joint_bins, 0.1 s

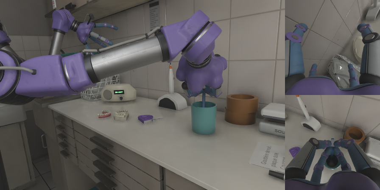R joints 43 29 58 99 -91 97, 814 -387 143, 56 62 -55, 29 -76 -57, 12, tips 0 -17 178, 16 2 178, 1 14 177, -15 -1 177. L joints 24 0 136 46 -128 136, 616 258 331, 84 0 -54, 0 -100 0, 195, tips 0 110 179, 110 0 179, 0 -110 179, -110 0 179. Camera 421 -902 258, 32 93 -21, 94 -34 -6

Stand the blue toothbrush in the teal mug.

128 128 128 128 128 128 0 128 125 129 132 130 130 130 130 129 126 126 129 128 128 128 128 128 128 255 128 128 128 128 128 128 128 128 128 128 128 128
